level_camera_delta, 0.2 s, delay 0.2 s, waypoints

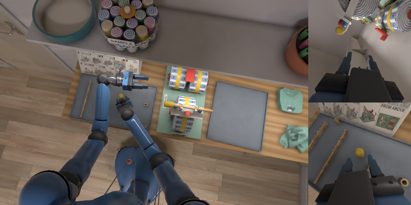R -212 1235 299, -28 77 57, 91 1 42, 49. L -42 972 331, 100 7 -5, 2 34 94, 47. Base. Camera 1312, 0 98 22, 100 0 0

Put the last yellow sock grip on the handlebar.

R497506510500498500500 L500499499500500500500
